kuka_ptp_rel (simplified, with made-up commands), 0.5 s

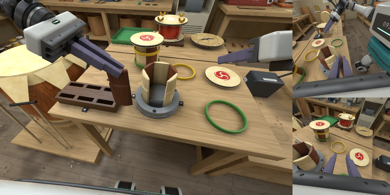R joints 118 71 -94 133 -108 68 55, 498 -224 211, 75 18 -63, 24 -97 0, 38. L joints 100 66 -82 111 -39 66 -49, 393 110 222, -4 -82 -58, -100 4 0, 13. Torso joints 257. Base. Head 6 49. Camera 147 8 403, 65 6 -76, 10 -100 0

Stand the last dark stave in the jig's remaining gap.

R: PTP_REL {A1 -0.08, A2 3.46, A3 0.48, A4 0.05, A5 0.96, A6 0.45, A7 -2.74}
L: PTP_REL {A1 0.85, A2 -15.96, A3 -2.92, A4 -3.63, A5 -4.29, A6 -8.55, A7 5.95}
L: GRIP(0.0)
